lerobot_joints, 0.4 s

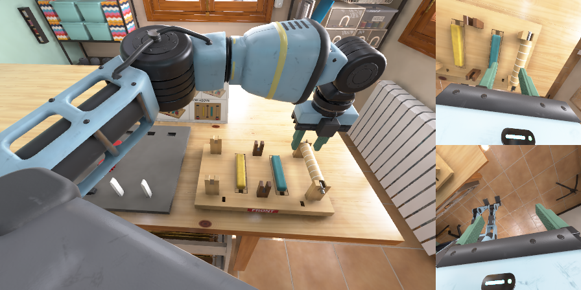R joints 15 114 26 122 -58 95 -141, 326 -379 270, 0 0 -100, 0 -100 0, 110. L joints 120 0 -98 66 99 -87 86, 537 -40 144, 8 3 -100, 34 -94 0, 46. Torso joints 471. Base. Head 24 45. Camera 144 32 474, 65 29 -71, 40 -91 0
{"right_j1.pos": 15.0, "right_j2.pos": 114.0, "right_j3.pos": 25.6, "right_j4.pos": 121.7, "right_j5.pos": -57.9, "right_j6.pos": 94.7, "right_j7.pos": -140.9, "right_grip.pos": 100, "left_j1.pos": 119.9, "left_j2.pos": 0.0, "left_j3.pos": -97.9, "left_j4.pos": 66.4, "left_j5.pos": 99.2, "left_j6.pos": -87.0, "left_j7.pos": 85.6, "left_grip.pos": 42, "t1.pos": 471.3, "forward.pos": 0.0, "left.pos": 0.0, "turn_left.pos": 0.0, "pan.pos": 23.9, "tilt.pos": 44.9}

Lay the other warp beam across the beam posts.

{"right_j1.pos": 15.0, "right_j2.pos": 114.0, "right_j3.pos": 25.5, "right_j4.pos": 121.8, "right_j5.pos": -58.0, "right_j6.pos": 94.7, "right_j7.pos": -140.9, "right_grip.pos": 100, "left_j1.pos": 121.3, "left_j2.pos": 20.9, "left_j3.pos": -97.9, "left_j4.pos": 90.8, "left_j5.pos": 98.8, "left_j6.pos": -87.0, "left_j7.pos": 89.4, "left_grip.pos": 42, "t1.pos": 471.4, "forward.pos": -0.1, "left.pos": 0.1, "turn_left.pos": 0.0, "pan.pos": 23.9, "tilt.pos": 44.9}
